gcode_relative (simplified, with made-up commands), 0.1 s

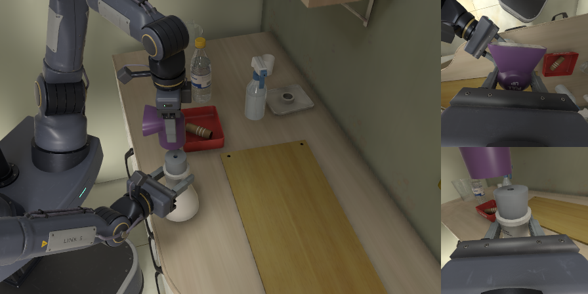R 461 100 120, 25 95 -16, 97 -25 0, 53. L 441 122 249, 0 0 -100, -39 92 0, 61. Base. Camera 801 -516 918, -25 66 -71, 93 37 2

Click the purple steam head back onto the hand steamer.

T1 G91 G1 X0.0 Y0.0 Z0.0 A0.0 B0.0 C0.0 S43.7
T2 G91 G1 X5.9 Y-9.1 Z-2.2 A-0.3 B-0.3 C5.2 S51.4
